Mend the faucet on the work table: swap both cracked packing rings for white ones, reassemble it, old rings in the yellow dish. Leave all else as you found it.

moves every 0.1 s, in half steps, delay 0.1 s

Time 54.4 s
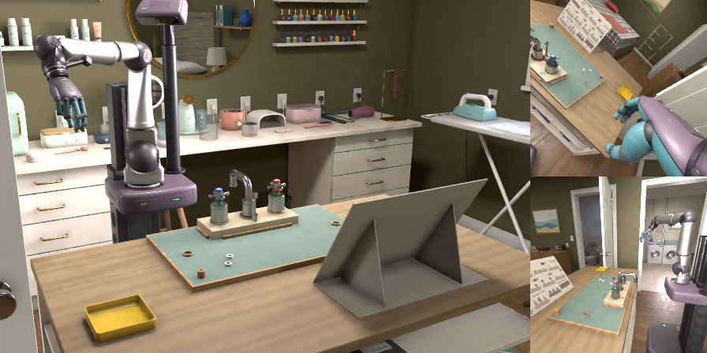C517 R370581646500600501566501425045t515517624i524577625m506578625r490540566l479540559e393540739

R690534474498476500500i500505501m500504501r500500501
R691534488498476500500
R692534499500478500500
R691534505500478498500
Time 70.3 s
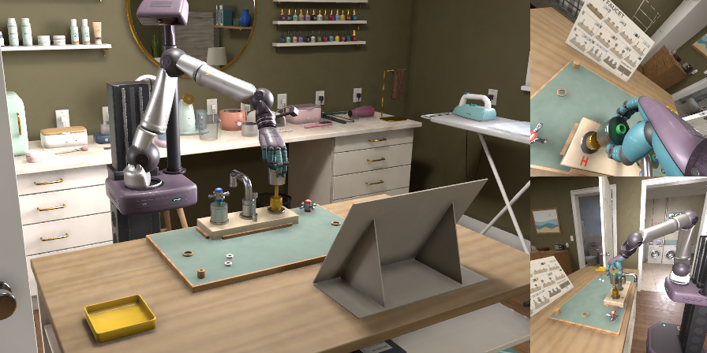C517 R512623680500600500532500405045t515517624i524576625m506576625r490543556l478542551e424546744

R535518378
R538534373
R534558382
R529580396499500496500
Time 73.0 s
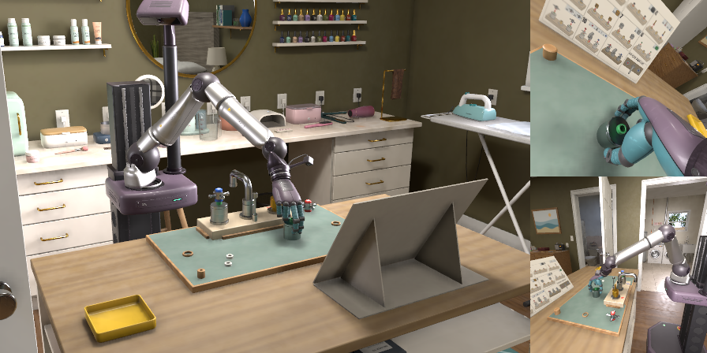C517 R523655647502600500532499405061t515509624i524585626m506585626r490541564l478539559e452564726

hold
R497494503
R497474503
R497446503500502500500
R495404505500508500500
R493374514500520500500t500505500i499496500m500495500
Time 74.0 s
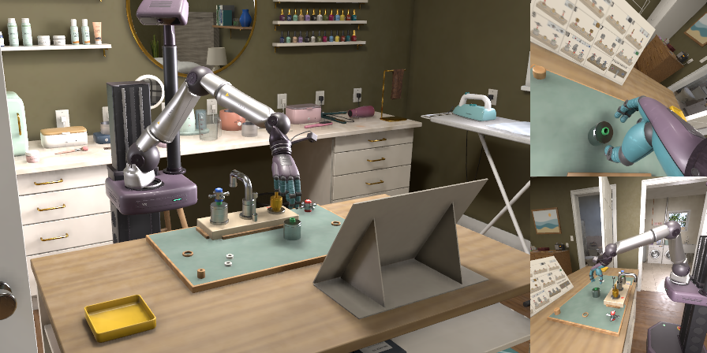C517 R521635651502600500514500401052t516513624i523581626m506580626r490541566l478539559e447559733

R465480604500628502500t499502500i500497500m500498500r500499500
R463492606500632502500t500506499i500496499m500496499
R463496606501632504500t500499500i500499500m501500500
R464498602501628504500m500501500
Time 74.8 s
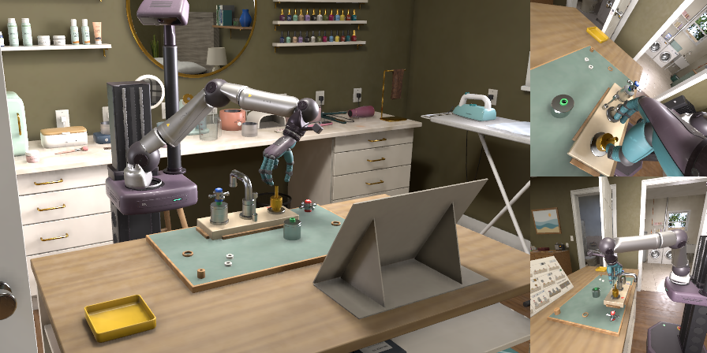C517 R513629678501600500414501449047t515516624i524577625m506578625r491540566l478539559e460571742

hold
hold
hold
hold
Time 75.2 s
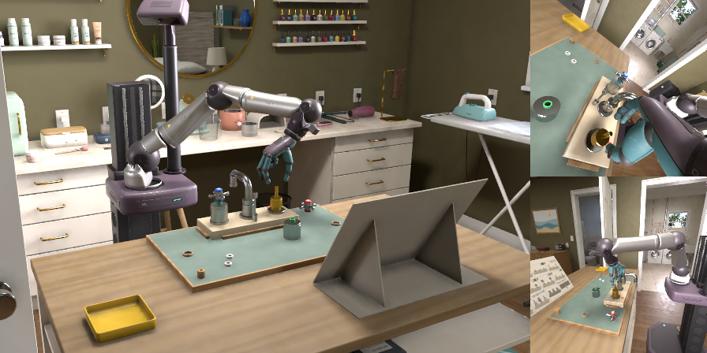C517 R511629682500600500406500467047t515516624i524577625m506578625r491540566l478539559e462573741

hold
R496498501
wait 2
R496518501500512498500
R497540503500526498500e521526493
R497566503500540500500
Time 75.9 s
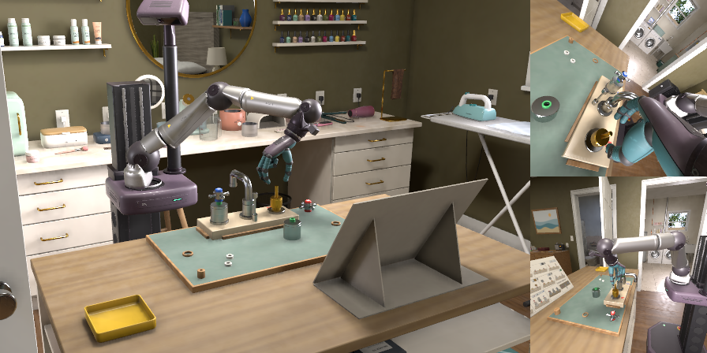C517 R511630682500600500405500468047t515516624i524577625m506578625r491540566l478539559e462573741

R499582502500550500500t500504500i500496500m500495500
R498584500500550500500
R496576501500546500500t500504500i500496500m500495500
R496552501500532500500t500504500i500496500m500495500
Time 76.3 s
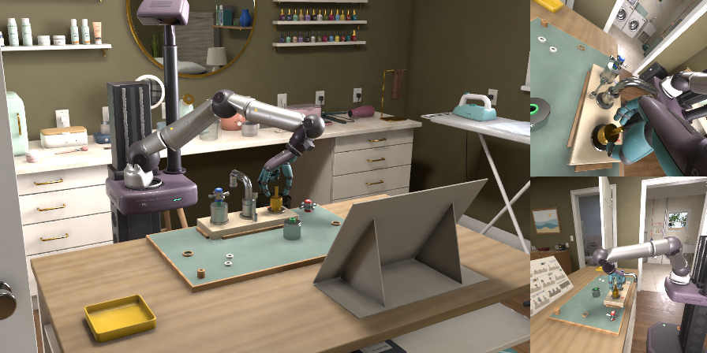C517 R511642683500600500400500493040t515519624i524574625m506574625r491540566l478539559e466580739

Ri500496500m500495500
Rt500499500i500496500m500495500
Ri500496500m500495500
Ri500496500m501500500
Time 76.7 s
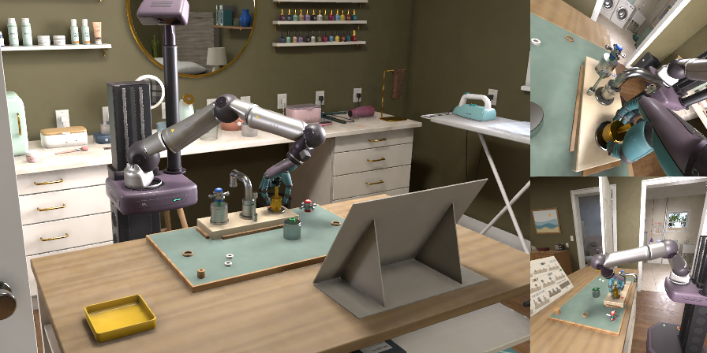C517 R511647683500600500400500503035t515520624i524570625m506569625r491540566l478539559e469583736

Rt500505500i500498500m500498499
Rt501519496i499493498m500492497r500501498l501500498
Rt502531491i498487496m499486494r500500497
Rt502524494i498489497m499488496l501500497
Rt502524494i499487497m499487496r500500497
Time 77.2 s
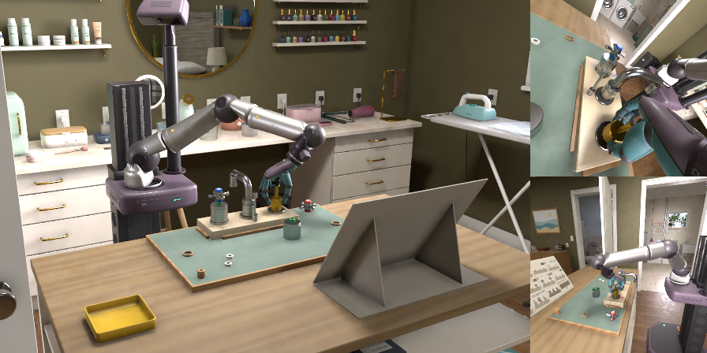C517 R511647683500600500400500503030t515523624i523568625m506568625r491540564l479539557e469583736

Rm500487496r500500497l500500498
Rt503528492i498486496m500486495l500500498
R499500502500494498500t503529490i498486495m500485494r499500497l500500498
R498500500500456498500t503530490i498485495l500501498
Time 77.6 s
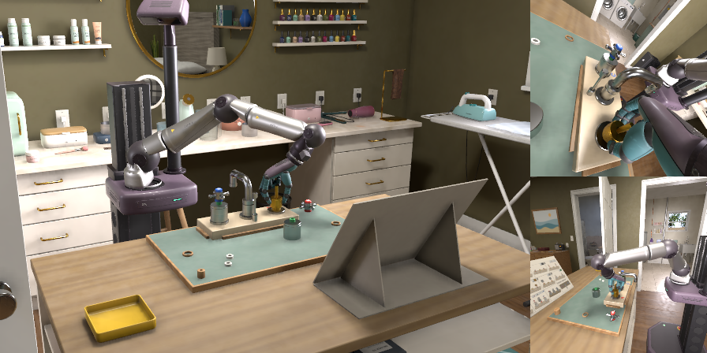C517 R511647683500600500400500503030t515522624i524567625m506567625r491540561l479539555e469583736

R499498502500412498500t503531490r500501497l500501498
R498498500500372500500t503532489i498483495m499484493r500501498l500501498
R498498500500352500500t503533488m499483493r500501498l500501498
R500498500498344500500i497482494r500501499
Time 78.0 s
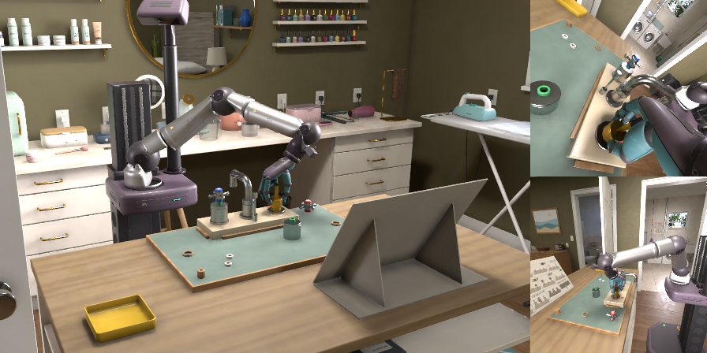C517 R511647683501600500407501463029t515523624i524568625m506567625r490541557l478541552e465578743

R500498500498340500500l500501499
R500498502498340500500
R499498502498338500500r499501499
R499498504498340500500
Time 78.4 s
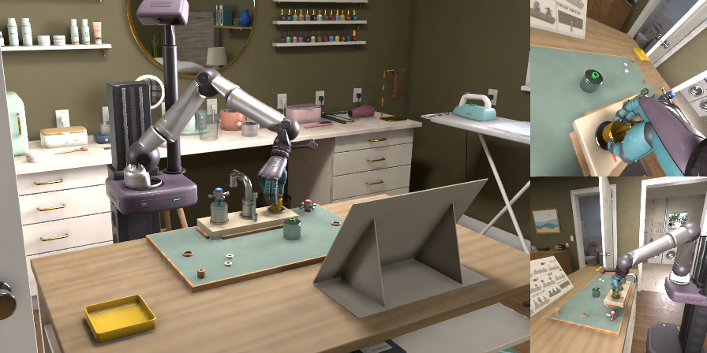C517 R511647682500600501463501407029t515523624i523568625m505566625r490541557l478542551e451563753

R499498504498344499500
R500498506500358498500
R498500507500376498500
R498500507500392498500
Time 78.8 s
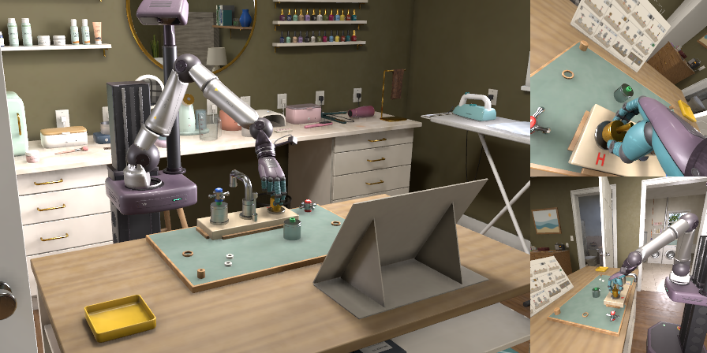C517 R511647682499600501540501408029t515523624i523568625m505566625r490542556l478542551e434550747

R497500505500402498500
R497500505500408498500e445484405
R497500505500412498500e451492403
R497500505500414498500e457500404
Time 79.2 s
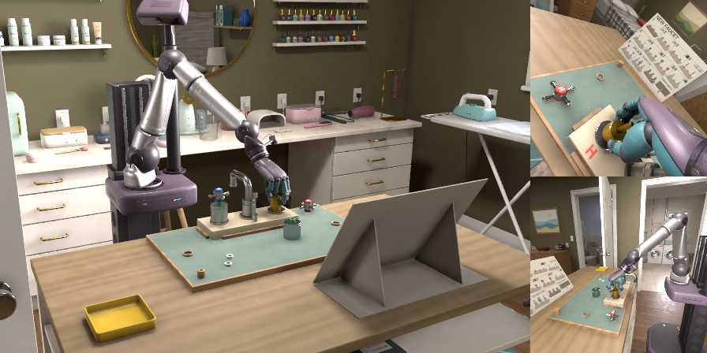C517 R511647682499600500577501436029t515524624i523568625m505567625r490542556l478542551e424546733

R497500505501412498500
R497500505502410500500
R497498505504408499500
R497498505504396499500e475540378
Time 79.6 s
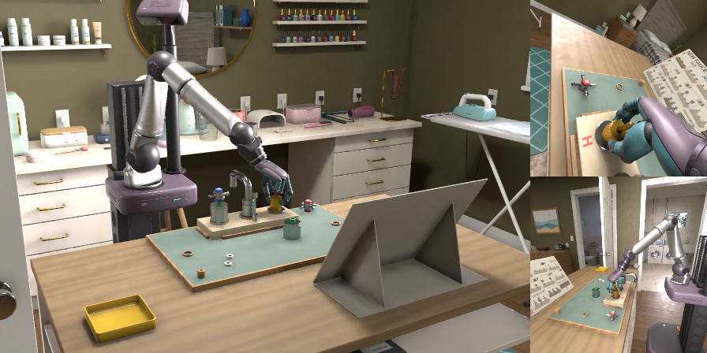C517 R511647682499600498598501481029t515524624i523568625m505567625r490542556l478542551e418546718

R495498505504376499500
R495498505504358499500
R495498503504348499500
R495498503504342499500
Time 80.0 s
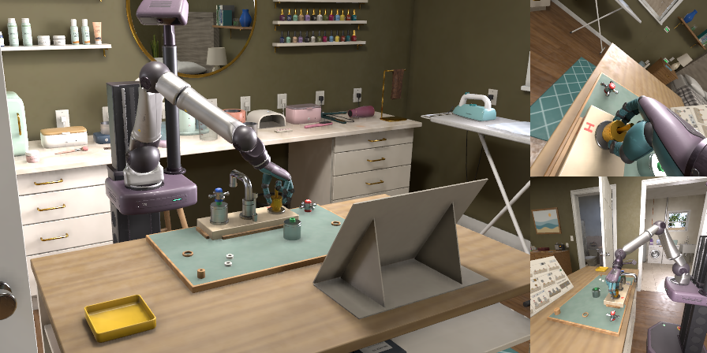C517 R511647682499600498594501533029t514523624i523568625m505567625r490542556l478542551e415553700

R494498501504342501500
R494498501504342501500
R494498500503342503500t503532489i499484495m501485494r500501500
R494498500503342503500t501516496i499492498m501493497
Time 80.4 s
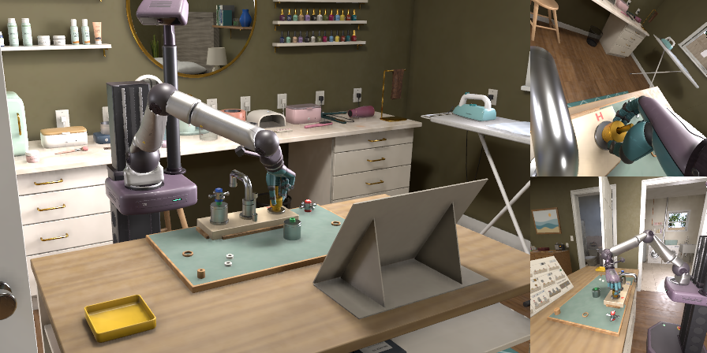C517 R512647683501600498531501595029t515523624i523567625m505566625r490542556l478542551e424568685

R494498500501342504500t499500500i499500500m499500500r500499500
R494498500501372504500t499498500i499502500m499502500r500499500
R496498499501418504500t499496500i500504500m499504500
R495500497501488504500t499493500i501509500m500511500r500499502l500499502
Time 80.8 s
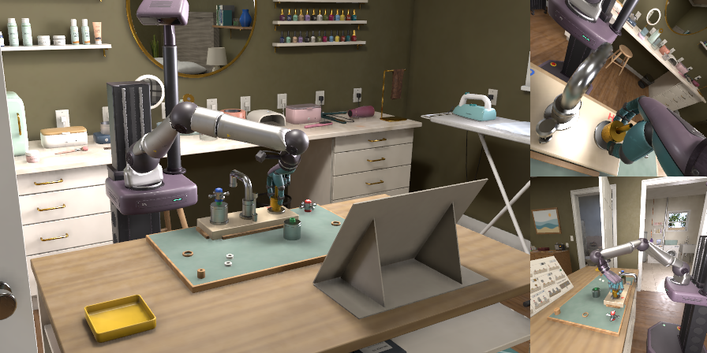C517 R511647683502600499456502590034t515520624i522570625m505567625r490542556l478542551e441581683

R495500497502558501500t500494500i501510500m501510500r500499503l500499503
R496498499502610501500t501497500i501505500m501506500r500499507l501498506e423446482
R496496501502640501500t501501500l501499504
R496496501502654501500m501500500r500500504l500500503
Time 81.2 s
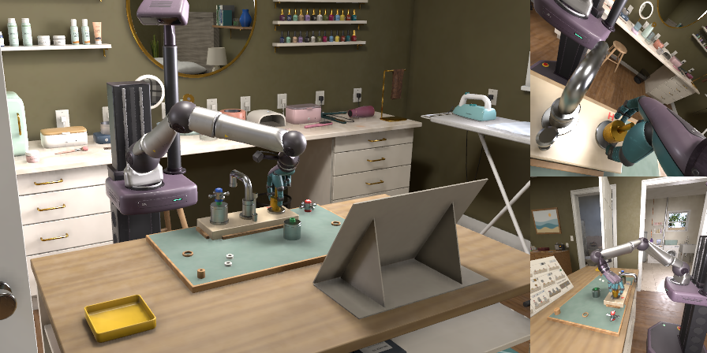C517 R511647682501600499479501598048t515515624i524579625m506577625r490540561l478540555e439581683

R496498501502658500500r500500502l500500502
R496498501502660500500r500500502
R496498499501660498500r500500502
R496498499501660498500r500500502l501500501
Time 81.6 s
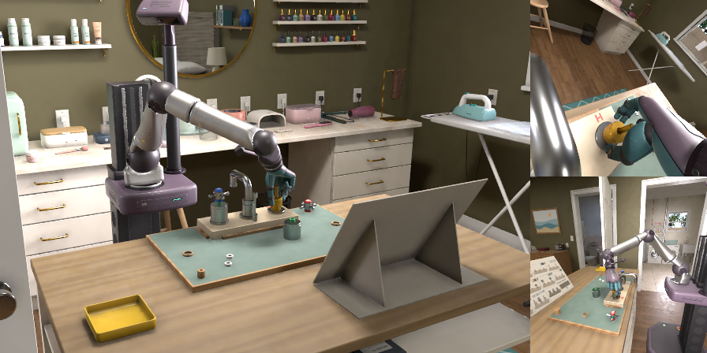C517 R511647683500600499555501583047t515516624i524578625m506577625r490540565l478540558e423566685

R496498499501660498500
R495498497501650498500
R495498497501632498500l500499501
R495496497500614498500
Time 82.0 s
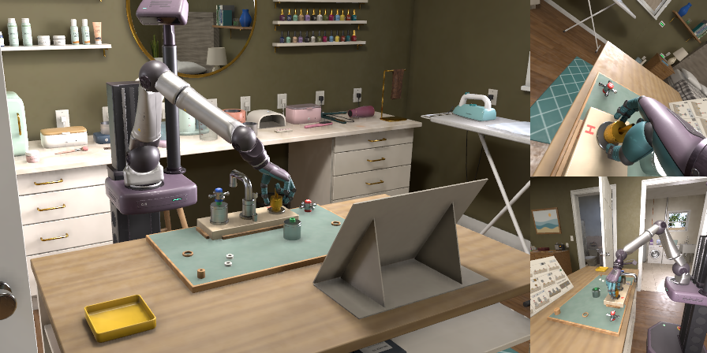C517 R511648683499600500598501519047t515516624i524578625m506577625r490540566l479540559e415552701

R498496499500600498500
R498494500500592498500
R499494502499588496500e537488612
R499494502499588496500e539496606
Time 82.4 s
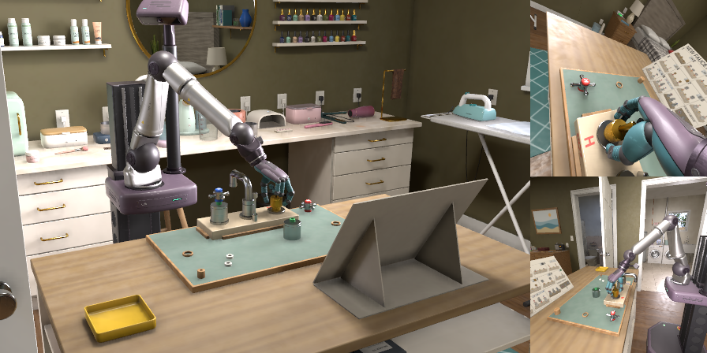C517 R511648683499600501594502466047t515516624i524578625m506577625r490540566l479539560e418546719

R498494500498588499500
R500494500498592499500
R500494498498596500500
R500492500496604499500e568530596
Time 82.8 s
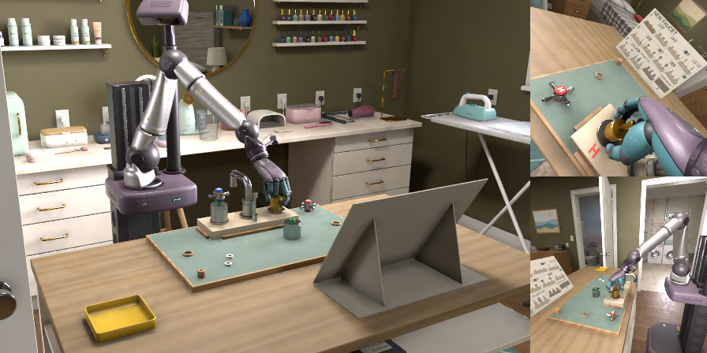C517 R511648683500600502570502428047t515516624i524578625m506577625r490540566l479539560e425546734

R500492498496622501500e581544591
R498494499496638501500e597560581
R498496499496650501500
R499496502496656501500
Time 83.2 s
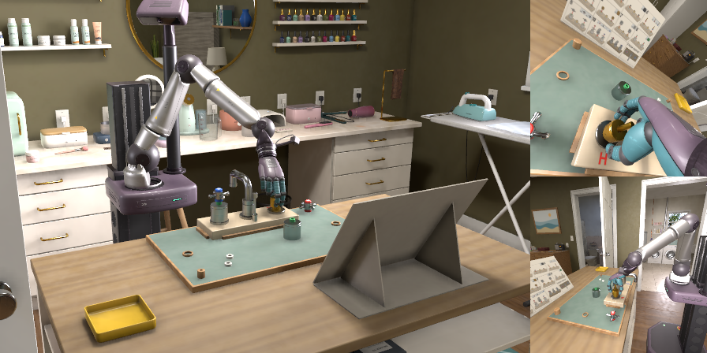C517 R511647682500600502515501401047t515516624i524578625m506577625r490540566l479539560e435551748

R499498504498658500500
R499498504500658502500
R497500505500658502500
R497502505502658501500t500505500i500495500m500495500
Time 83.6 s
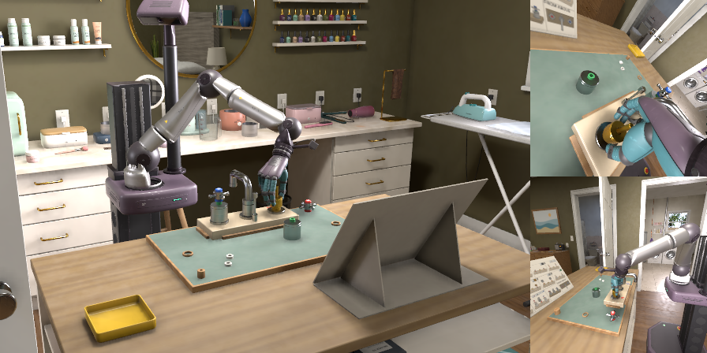C517 R511647682502600500438501421047t515516624i524578625m506577625r490540566l479539560e453564753

R497502505502658501500
R497502505503640503500
R497500503505598503500t500504500i500496500m500496500
Ri500496500m500496500
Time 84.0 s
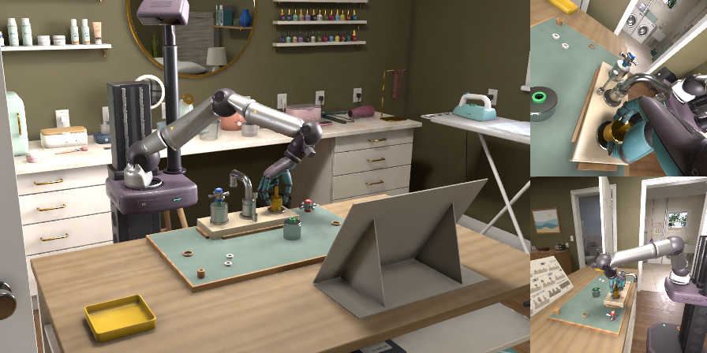C517 R511647682501600498401501488037t515521624i524573625m506572625r490540566l479539560e466579742

Rt500504500i500496500m500496500
Rt500499500i500496500m500501500
Rt500503500i500499500m500499500
R499498502500502500500t501517496i499493498m500493497r500500498l500501498
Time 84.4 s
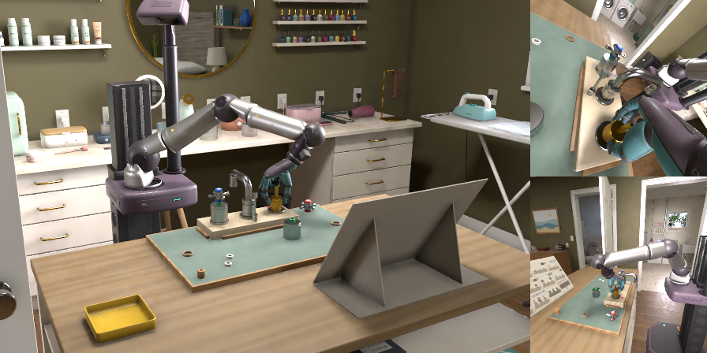C517 R511647683500600500400500503034t515521625i524569625m506570625r490540566l479539560e468583736

Rt502527492i498489497m499487496r500500497l501500497
Rt502522494i498491498m499491497l501501497
R496498501t502524493i498489497m500490497r500500497l501501497
R496498501500482500500t503528490i498486496m500487495r500500497
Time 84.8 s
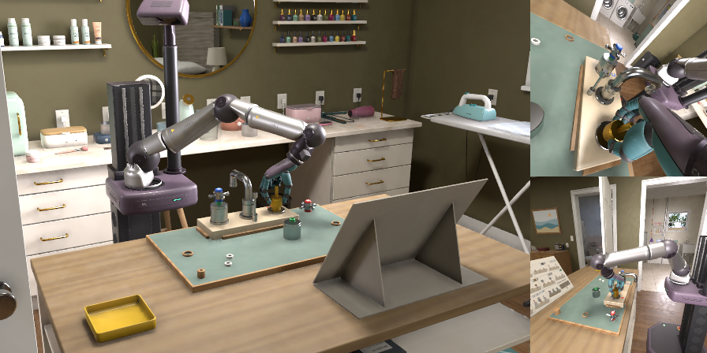C517 R511647683500600500400500504030t515524624i524569625m506569625r490540563l479540557e468583736

R496498501500442500500t503532488i498484495m500486494l500500498
R496498501500398498500t503533487i498484495m500485494r500500497l500500498
R496498501500366500500t503533488l500500498
R496498501500350500500r500501497l500501498
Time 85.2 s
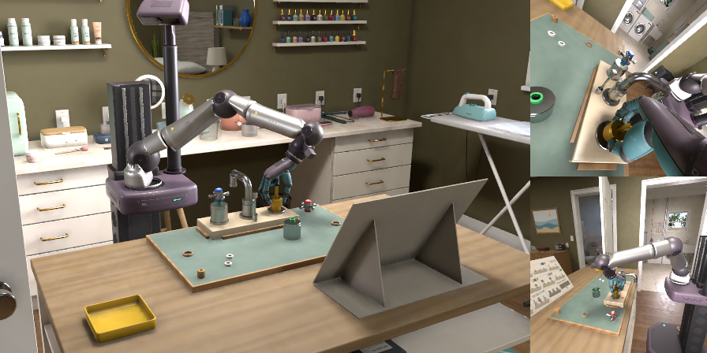C517 R511647683500600500401500483029t515525624i524569625m506568624r490540561l479540554e467580740

R496498501498342500500l500501498
R498498500498340500500
R498498500498340500500r500501498l500501498
R499498502498342500500
